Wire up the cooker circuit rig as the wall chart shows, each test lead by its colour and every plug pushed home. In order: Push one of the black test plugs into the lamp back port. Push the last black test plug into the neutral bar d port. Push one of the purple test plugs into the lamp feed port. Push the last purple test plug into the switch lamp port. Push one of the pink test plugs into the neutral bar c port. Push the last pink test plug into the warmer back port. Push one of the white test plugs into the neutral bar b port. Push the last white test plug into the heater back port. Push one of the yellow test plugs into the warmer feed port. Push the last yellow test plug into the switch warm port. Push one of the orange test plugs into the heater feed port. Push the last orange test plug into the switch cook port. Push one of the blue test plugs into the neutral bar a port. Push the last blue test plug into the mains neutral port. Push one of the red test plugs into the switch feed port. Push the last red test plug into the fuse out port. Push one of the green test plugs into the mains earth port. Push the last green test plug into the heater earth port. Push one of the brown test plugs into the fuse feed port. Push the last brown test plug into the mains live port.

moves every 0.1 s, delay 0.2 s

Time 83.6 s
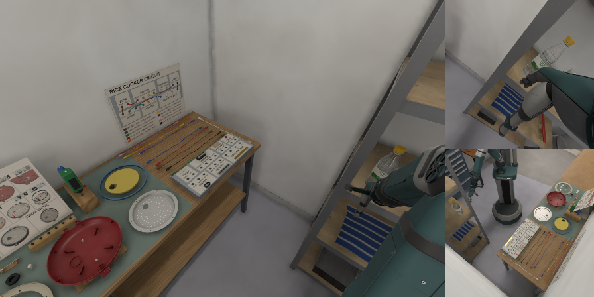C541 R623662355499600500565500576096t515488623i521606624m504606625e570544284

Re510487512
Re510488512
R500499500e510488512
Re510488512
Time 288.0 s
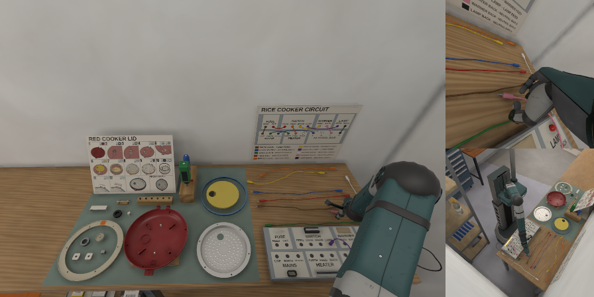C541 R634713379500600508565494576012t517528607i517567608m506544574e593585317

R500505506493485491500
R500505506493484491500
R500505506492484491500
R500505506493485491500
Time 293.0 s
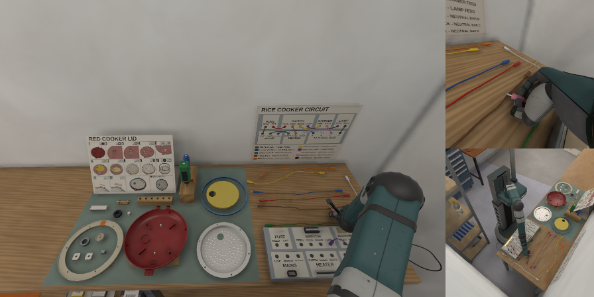C541 R634722384484585550595500531001t518534606i518556608m506544569e596598320

R500501500512507503500
R500501500508505502500
R500501500504502501500
hold
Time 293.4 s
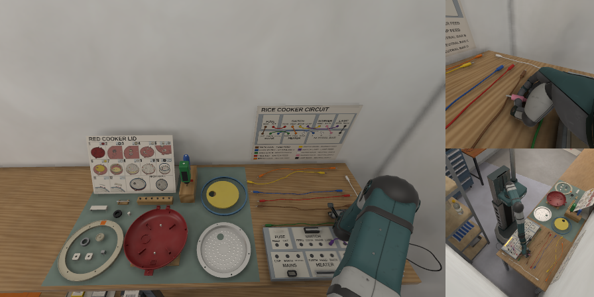C541 R634722385488574567598500518001t518534606i518556608m506544569e596602321

hold
Rt501502499i501497498
Rt501505498i501494497m500500499
Rt502509496i502491495m500500498
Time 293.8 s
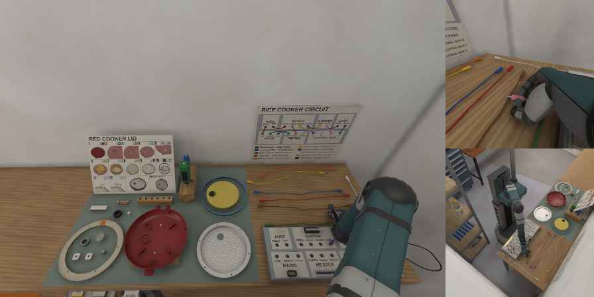C541 R634722385488572568599500517001t518534606i519556608m506544569e596602321

Rt501509496i502491495m500500497
Rt501510496i502490495m500500497
Rt501511495i501490494m500500497
Ri501489494m500501498
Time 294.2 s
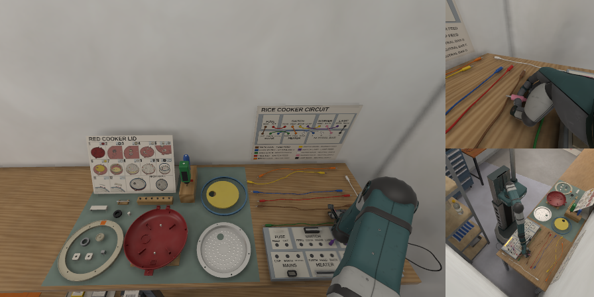C541 R634722385488572568598500517001t518534606i520556608m506544566e596602321

Ri502489493m500501498
Rt501512494
hold
Rt502513493i503488492
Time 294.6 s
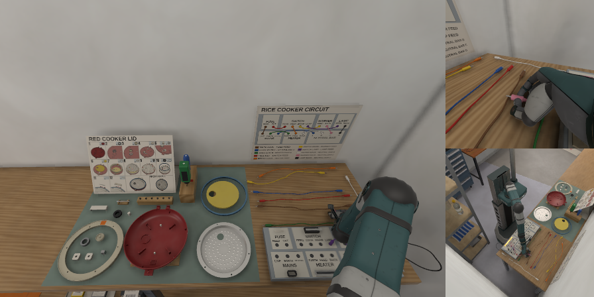C541 R634722385488572568598500517001t518534607i519555608m506545563e596602321

R500499500
R500491499500499499500i503487492
R500481497498498497500t502514493
R501472494495495493500t501514492i503487491
R501468491493492489500t501515492i503486491
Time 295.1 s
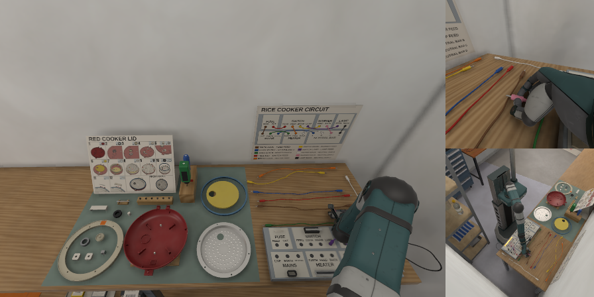C541 R633720384488573568598499518001t518534607i519555608m506545563e596599320

R501467489491490487500t501516491i503485490
R501467489491490486500t502517490i504484489
R500467489491490486500t502518489i504483488
R500467489491490486500t502519488i504482487
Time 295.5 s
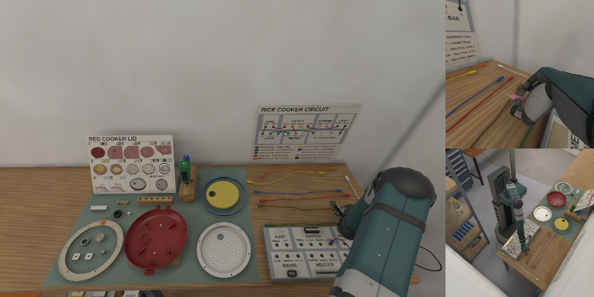C541 R634707380493581558594486530001t518535607i519555608m506545563e594585316

R500467489490490487500t502520488
R500468489490490487500t503521487i505481486
R500468489490490487500
R500468489490490487500i505480485
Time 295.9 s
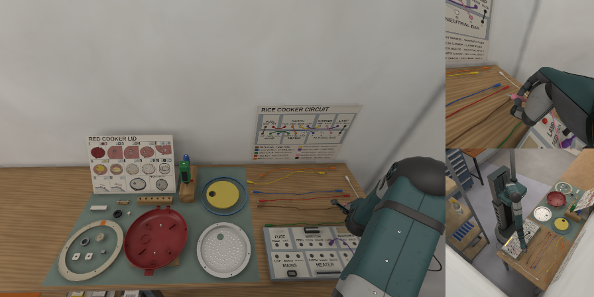C541 R635693375503589546585473546000t518535607i519555608m506545563e590572309

R500469489491490487500
R500472489491490487500
R500479489490490487500
R500485489490490487500
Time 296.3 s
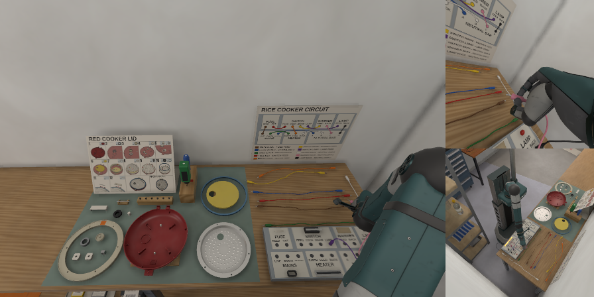C541 R635681370515593535571466561000t518535607i519555609m506545563e585561302

R500492489490490487500
R500498489490490487500
R501503489490491487500
R501506488490491487500
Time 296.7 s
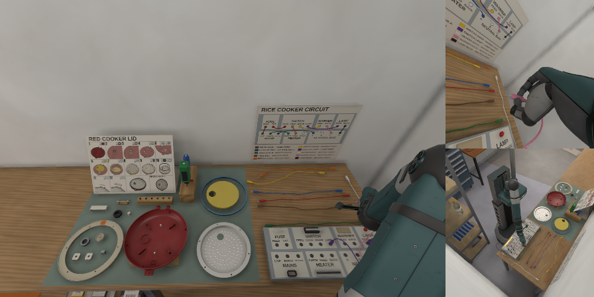C541 R636675364529593524554463576000t519535607i519555609m506545563e583557298

R500507488490491486500
R500507488490491486500
R500508488490491487500
R500508488489491487500
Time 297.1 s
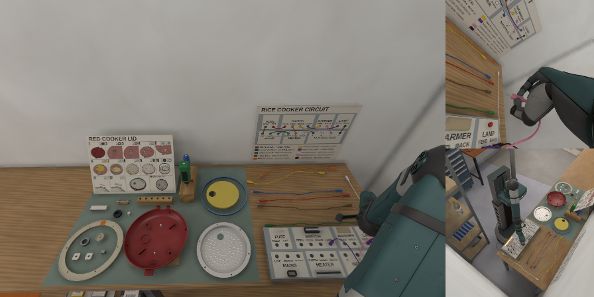C541 R637677359544588516536466587000t519535607i519555609m506545563e584558299

R500508488489491487500
R500508488490491486500
R501508488490491486500
R501508487489492487500
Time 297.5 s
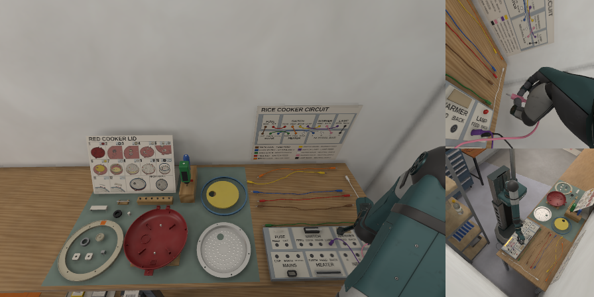C541 R637680354559580510518475595000t519535607i519555609m506545563e586560300

R500508487489492487500
R500509487489492486500
R500516488490492487500
R501523489490493488500
